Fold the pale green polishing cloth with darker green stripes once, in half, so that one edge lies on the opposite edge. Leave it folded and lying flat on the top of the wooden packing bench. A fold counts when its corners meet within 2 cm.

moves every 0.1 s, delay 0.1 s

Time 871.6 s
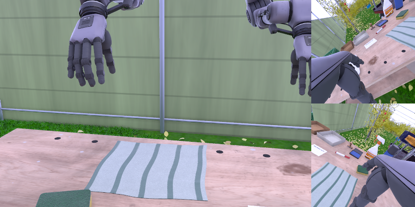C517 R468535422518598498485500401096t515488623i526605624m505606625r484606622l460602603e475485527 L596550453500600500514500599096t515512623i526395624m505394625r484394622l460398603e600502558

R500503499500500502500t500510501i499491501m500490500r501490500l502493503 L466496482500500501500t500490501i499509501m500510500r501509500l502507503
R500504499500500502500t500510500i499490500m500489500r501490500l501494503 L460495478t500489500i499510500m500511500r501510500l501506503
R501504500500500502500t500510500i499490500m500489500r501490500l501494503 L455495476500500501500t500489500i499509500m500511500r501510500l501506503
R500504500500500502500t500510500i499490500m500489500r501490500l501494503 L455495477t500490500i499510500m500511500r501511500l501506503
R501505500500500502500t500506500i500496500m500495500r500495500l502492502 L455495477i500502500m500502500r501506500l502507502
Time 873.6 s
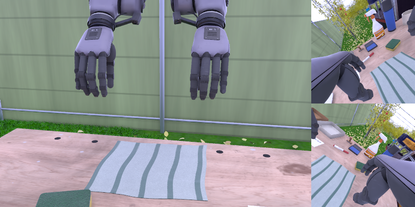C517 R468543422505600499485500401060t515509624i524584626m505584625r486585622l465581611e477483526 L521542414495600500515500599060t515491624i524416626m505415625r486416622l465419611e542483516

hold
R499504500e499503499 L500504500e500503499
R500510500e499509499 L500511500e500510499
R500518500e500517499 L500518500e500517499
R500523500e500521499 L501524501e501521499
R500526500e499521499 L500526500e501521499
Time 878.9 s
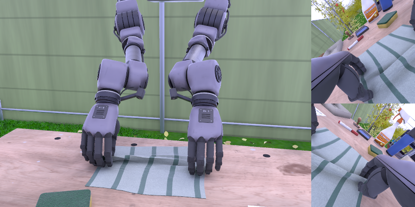C517 R468589421500600498485498401012t516538620i522563623m505566623r488566622l468567609e475512521 L521588413499600499515501599050t514492624i523428625m505427625r487429622l466425609e543511511

Rt500503500i500496500m500496501r500497500l501497500 Lt501493500i500504500m500504500r500505500l501505500
Rt500503500r500497500l501497500 Lt500493500i500504500m500505500r500505500l501505500
Rt500504499i500496499m500496500r500497500l501497500 Lt500493500i500504500m500505500r500505500l501505500
Rt500504499i500496500m500497500r500496500l501497500 Lt500492500i500505500m500504500r500505500l501505500
Rt500504499m500497500l501497500 Lt501492500i500505500m500504500r500505500l501504500
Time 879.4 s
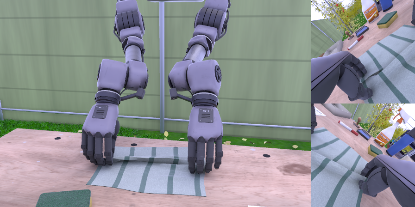C517 R468589421500600498485498401001t516543620i521557623m505560623r488561622l469561609e475512521 L521588413499600499515501599040t514488624i522433625m505434625r488436622l468433609e543511511

Ri500496499m500497500r500497500 Lt501492500i500505500m500504500r500505500l501504500
Rt501505499i500496499m500497500r500497500l501497500 Lt501492500i500505500m500504500r500505500l501504500
Rt501506498i500495499m500497500 Lt501492500i500505500m500504500r500505500l501504500
Rm500497500r500498500 Lt501491500i500505500m500504500r500506500l501504500
Rt501507498i500494499m500497500r500498500l500498500 Lt501491500i499505500m500504501r500506500l501504500
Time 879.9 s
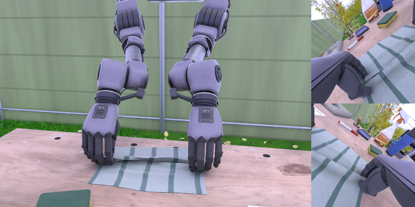C517 R468589421500600498485498401000t516543621i521556624m505557624r488556622l470557609e475512521 L521588413499600499515501599029t514484625i522440625m505440625r488444622l469440609e543511511

Rm500497499 Lt501490500i499506500m500504501r501506500l501505500
Rt501508497i499494498m500497499r500498500l500498500 Lt501489500i499506500m500505500r500505500l501505500
Rt501509497i499493498m500496499r500498500l500498500 Lt501489500i499506500m500505500l501505500
Lt501488499i499507498m500505500l501505500
Lt501487499m500505500l501505500
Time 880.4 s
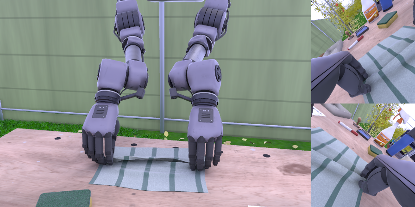C517 R468589421500600498485498401000t516543621i521556624m505555624r489553622l470554609e475512521 L521588413499600499515501599016t514479626i521448626m505447625r489452622l471447609e543511511

Rt501511496i499492497m500496499r500499500l500499500 Lt501486499m500505500
Rl500499500 Lt501487499
Rr500499500 Lt501487499
Rl500499500 Lt501486499
Lt502484496i500499500m500503498
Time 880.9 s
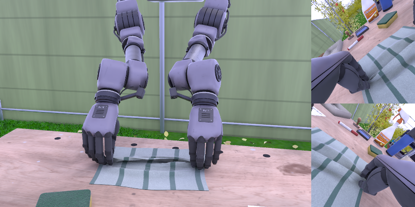C517 R468589421500600498485498401000t516543622i521555625m505554624r489552622l471553609e475512521 L521588413499600499515501599002t514471626i520457623m505453626r489453622l472452609e543511511

Lt502477493i500504499m500504498
Lt503471490i499507497m500506497
hold
L502507504
hold
hold
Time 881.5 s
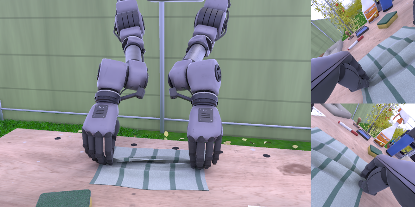C517 R468589421500600498485498401000t516543622i521555625m505554624r489551622l471552609e475512521 L521588413499600499515501599000t514468626i520455624m505454625r489453622l472452609e543511511

R501502504 L502504504
R501498503 L502501504
R501493501501500500500r500499500 L501496502501500499500
R500486496501500500500 L499488497
R499477489499500501500 L497478489498500500500
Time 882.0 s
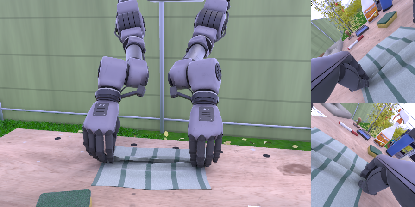C517 R468587422500600499485499401000t516543622i521555625m505554625r489551622l471552609e476513522 L521587414500600500515500599000t513467626i520455624m505453626r489453622l472452609e543512512

R498470483495500501500 L497470483495500501500
R497466478490500501500 L496466477491501503500
R495466473487500500500 L496466473487501504500
R494465469484500500500 L496466469484500505500
R494469469484500500500 L496469470484500505500
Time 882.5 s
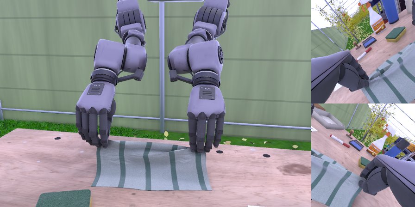C517 R467571410499599485485485402000t516543622i521555625m505554625r489550622l471552609e476511521 L519571403496599485515515598000t513467626i520454624m505453626r489453622l472452609e542510510

R496477476486500499500 L497476475487501504500
R497484481488499499500 L498484481490501504500
R499493490 L498493490494500503500
R500498497 L499498497
R500500500499500500500
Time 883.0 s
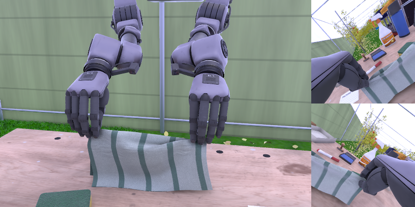C517 R465561400500594466486467407000t515543622i521555625m505554625r489550622l471552609e474508517 L517562392489594468514533593000t513467626i520454624m505453626r489453622l472452609e543506506

hold
hold
hold
hold
R499500500
